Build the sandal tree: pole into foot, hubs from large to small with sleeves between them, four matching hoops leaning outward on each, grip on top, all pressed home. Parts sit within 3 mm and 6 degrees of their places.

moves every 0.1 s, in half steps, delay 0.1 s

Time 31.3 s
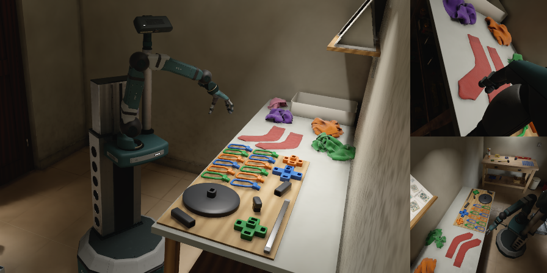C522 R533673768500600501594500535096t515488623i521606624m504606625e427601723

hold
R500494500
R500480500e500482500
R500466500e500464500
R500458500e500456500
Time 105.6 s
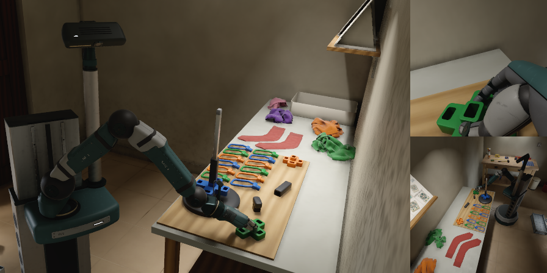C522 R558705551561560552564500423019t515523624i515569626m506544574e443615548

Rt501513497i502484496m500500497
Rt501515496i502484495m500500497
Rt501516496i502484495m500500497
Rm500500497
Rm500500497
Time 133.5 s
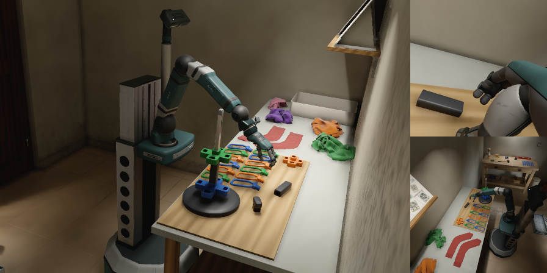C522 R586684632522597506563490423051t515514624i521579625m504580626e489598696

R587574489488470519500
R579574485490472519500
R557562488494480515500
R535546492497488508500
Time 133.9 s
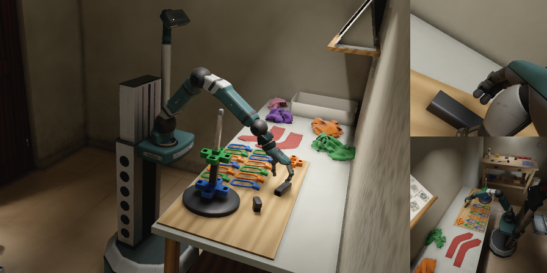C522 R601699629507600503578496438051t515514624i521579625m504580626e506610687

R518526496
R506510499498498500500
hold
hold
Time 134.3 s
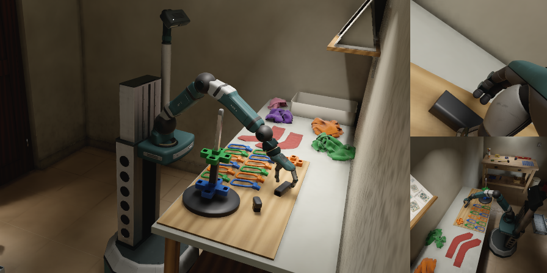C522 R603702629505600502580497440051t515514624i521579625m504580626e509612685

R500516500t500505500i500495500m500495500
R500532502
R500534502t500505500i500495500m500495500
R500524502t500504500i500496500m500495500
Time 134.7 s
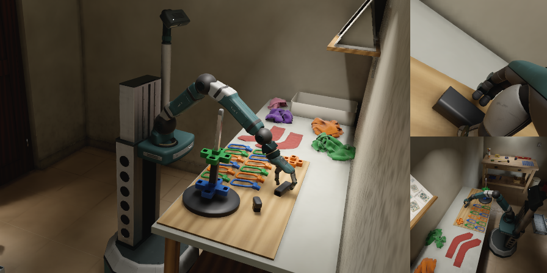C522 R603707629506600502580497440042t515518624i521575625m504575626e510614684

R500512500t500504500i500496500m500495500
Rt500504500i500496500m500495500
Rt500504500i500496500m500495500
Rt500504500i500496500m500495500
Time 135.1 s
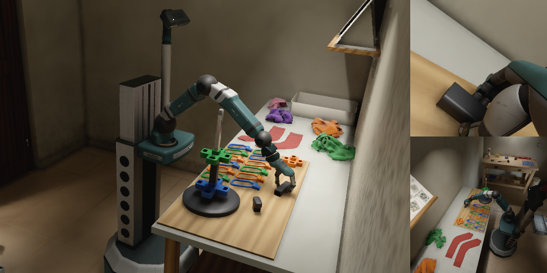C522 R603709629506600502580497440033t515522625i521570625m505569626e511614684

Rt499500500i500496500m500499500
Rt500502499i500501500m500499499
Rt500512497i500495498m500496498
Rt502522494i500489497m500492497
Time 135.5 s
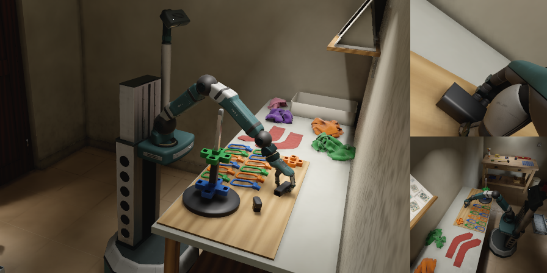C522 R603709629506600502580497440031t515523624i521568625m504568625e511614684

Rt502527492i499484495m500490496
hold
R500496500
R500480500m500490497
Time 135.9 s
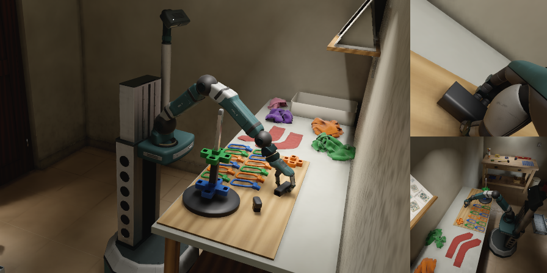C522 R603709629506600502580497440028t515524624i520568625m504568625e511614684

R498460500
R496432502
R496406502
R492390505
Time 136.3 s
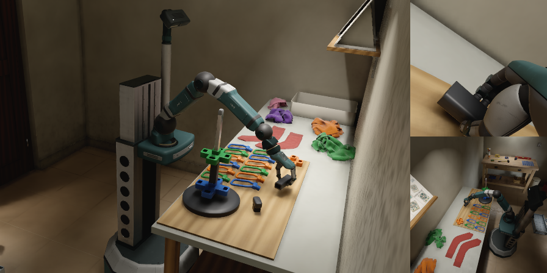C522 R603695629506600502580496440028t516524624i520568625m504567625e506610687

R489390507
R487408507
R491436507
R496468502
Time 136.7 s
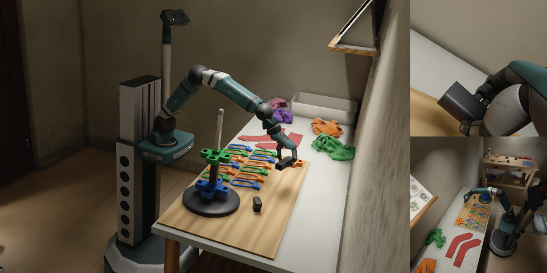C522 R600675631506600502580496440028t516524624i520568625m504567625e500604691

R498490500
hold
R500500500
B499500500
B490500502
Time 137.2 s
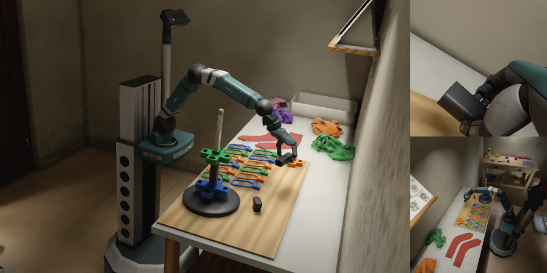C522 R600674631506600502580497440028t516524624i520568625m504567625e499604691

B477500504
B466500505
B466500505
B477500504
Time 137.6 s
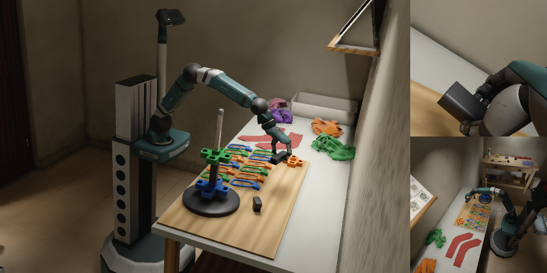C522 R591674637506600502581497441028t516524624i520568625m504567625e489604698

B491500497
B493500482
B486500465
R494496501t501525493 B481501454
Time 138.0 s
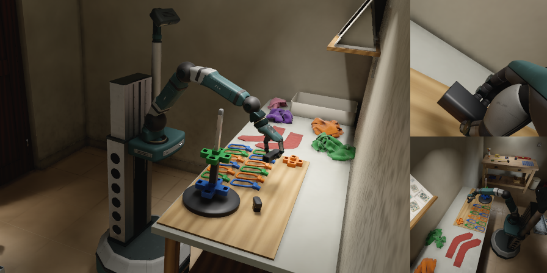C522 R584674635505600502579497439028t516524624i520568625m504567625e483604698

R496496500500502498500 B481501456
B487500469
R502500502500500500500
hold
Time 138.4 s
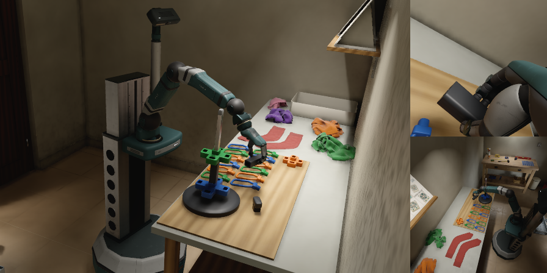C522 R566674623507600501571496430028t515524624i520568625m504568625e474604696

R502502500
hold
hold
hold
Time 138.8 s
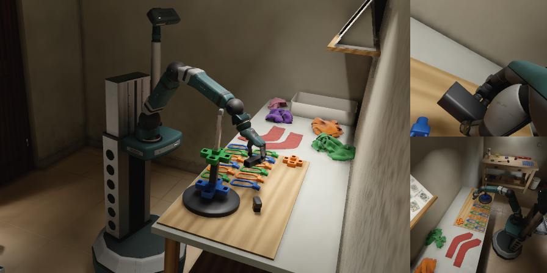C522 R567674623507600501571496430028t515524624i520568625m504568625e475604696

hold
R493482495499508492500
R485462490500516484500
R476436484499524472500
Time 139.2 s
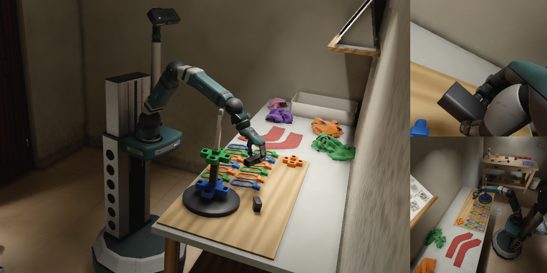C522 R566670622513599501567492426028t515524624i520568625m504568625e472602698

R470418481500532462500
R464404482501534456500
R462402482501534454500
R462402482503532451500
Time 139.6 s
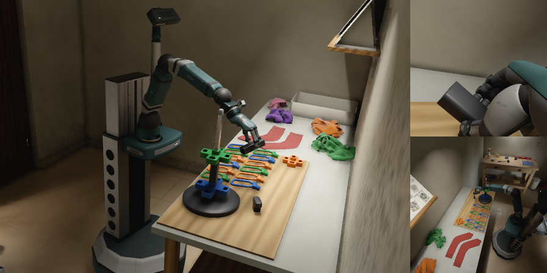C522 R560650618543590494541475412028t515524624i520568625m504568625e460596706

R462404482503530451500
R460404482505528451500
R458404482505526449500
R454408481506526447500
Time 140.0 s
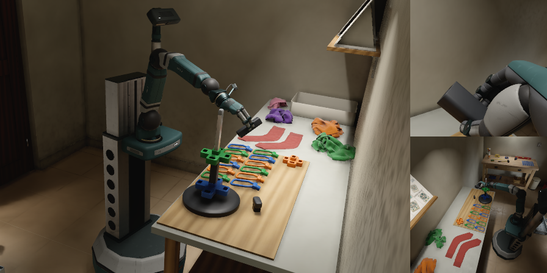C522 R552628614571569484510468406028t515524624i520568625m504568625e451593713

R451410479506524447500
R447414476508522447500
R443418474508520447500
R436426471508520447500
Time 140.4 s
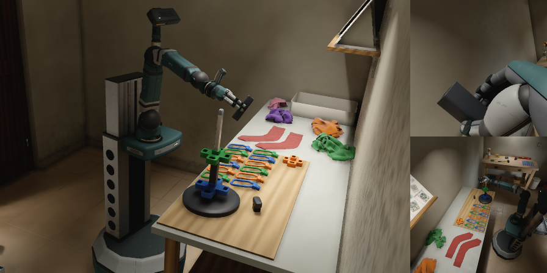C522 R542607609589537474482476405028t515524624i520568625m504568625e445592719

R430432467508518447500
R424448466509518449500
R422468464509516453500
R437492473508512465500
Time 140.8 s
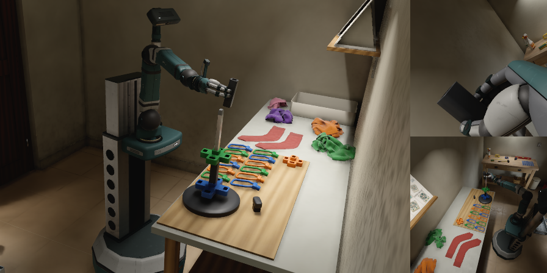C522 R526594602593503463463494407028t515524624i520568625m504568625e442591722

R460514482506508481500
R481514490501504492500t500525492
hold
R498502498
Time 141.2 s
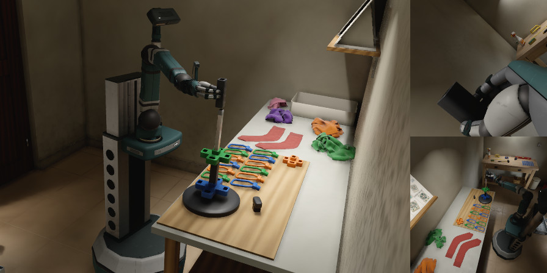C522 R521596599592495460460499408028t514525624i520568625m504568625e442591723

hold
hold
R508504495500500502500
R515506490500498502500
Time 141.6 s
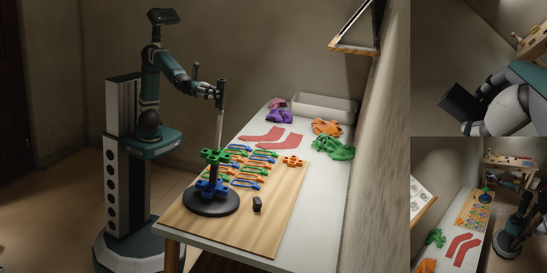C522 R521597599592496460460499408028t514525624i520568625m504568626e442591722

R513504493
hold
Rt503525492
R500500500
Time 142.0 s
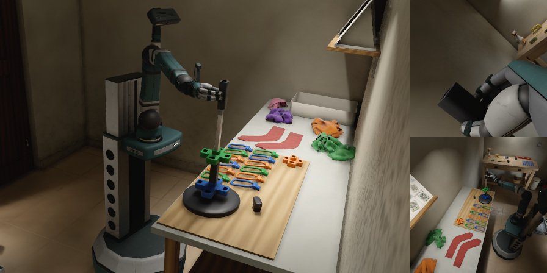C522 R523597598592496461461499408028t514525624i520568625m504568626e443591721

R500502498
R500508500
R500516502
R500518500
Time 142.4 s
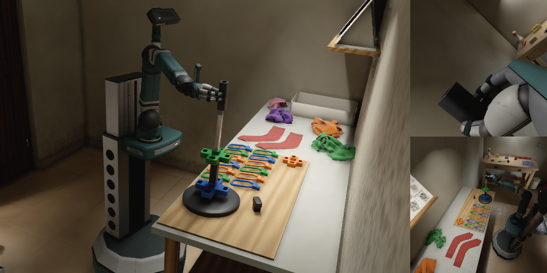C522 R523599598592496461461499408028t514525624i520568625m504568625e443591721

R500514500
R500510500
hold
R500500500
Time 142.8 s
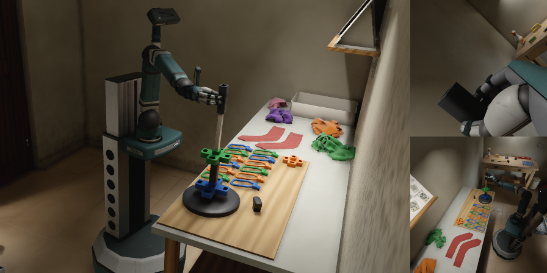C522 R523601598592496461461499408028t514525624i520568625m504568625e443591720

hold
R500502500
R498522500
R496548502
R496574502
R494594503
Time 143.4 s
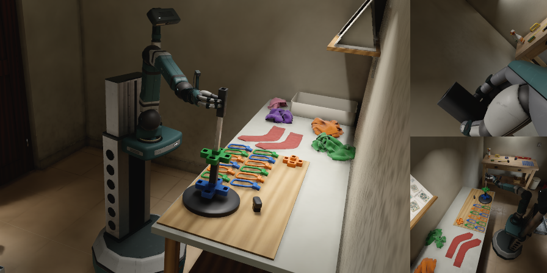C522 R523608598592496461460499408028t514525624i520568625m504568626e444592719

R494604503498500498500
R494604503
R496592502
R496572502500500500500
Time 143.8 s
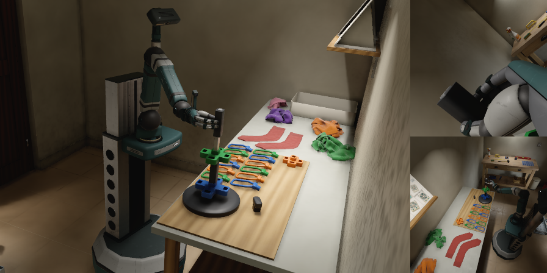C522 R521631599592495460460498408028t514525624i520568625m504568625e448593711

R498552500
R500534500
R500518500
hold
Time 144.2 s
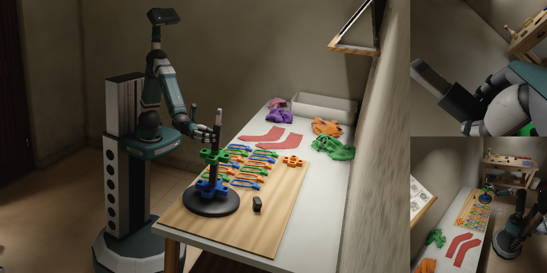C522 R521640599591494460460498408028t515525624i520568625m504568625e451594707

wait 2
Rt500513497i500492498m500495498
Rt499500500i500499500m500499500
Rt500498500i500502500m500502500
Rt500496500i500504500m500504500
